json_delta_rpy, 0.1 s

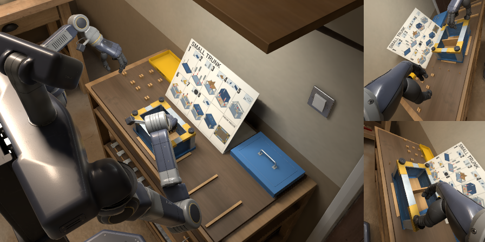R 410 88 140, 0 -1 -100, 72 70 -1, 56, tips 20 9 124, 24 80 125, 7 80 125, -10 40 66, -21 39 60. L 416 453 220, 0 -1 -100, -76 65 0, 34, tips 15 -22 124, 24 -72 126, 6 -71 125, -10 -40 66, -22 -39 60. Base. Camera -33 -646 1222, 38 53 -76, 81 -59 0

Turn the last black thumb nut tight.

{"right": {"position": {"x": 3.8, "y": -3.3, "z": 0.3}, "rotation": {"roll": -0.1, "pitch": 0.1, "yaw": 0.7}, "grip": 0.51, "thumb": {"thumb_x": -0.6, "thumb_y": 1.4, "thumb_z": -0.1}}}
